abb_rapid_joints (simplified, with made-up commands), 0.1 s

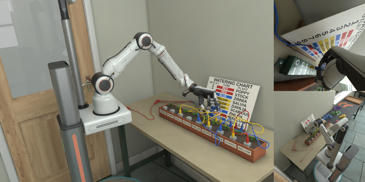R joints 2 47 97 103 -57 -91, 691 -238 893, -24 -72 -65, 95 -32 0, 0, tips 24 54 155, 26 80 156, 9 64 89, -15 61 80, -31 60 73. Torso joints 589. Base. Camera -261 -1296 1558, 36 87 -33, 90 -41 -10
MoveAbsJ [2.5,47.3,96.5,103.2,-56.6,-91.4], v10, fine, tool0;
g_MoveTo 0.0;
Set_thumb [24.4,53.5,155.0];
Set_index [25.9,80.3,156.2];
Set_middle [9.4,64.1,89.3];
Set_ring [-14.7,61.2,79.8];
Set_little [-31.2,59.6,72.5];
Set_torso [588.8];
Set_base [0.0,0.0,0.0];

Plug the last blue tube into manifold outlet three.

MoveAbsJ [2.0,49.9,94.0,105.7,-58.3,-90.8], v150, fine, tool0;
g_MoveTo 0.1;
Set_thumb [26.4,72.4,144.2];
Set_index [29.7,62.8,145.4];
Set_middle [9.4,63.6,90.1];
Set_ring [-14.6,61.2,79.7];
Set_little [-30.2,59.1,73.0];
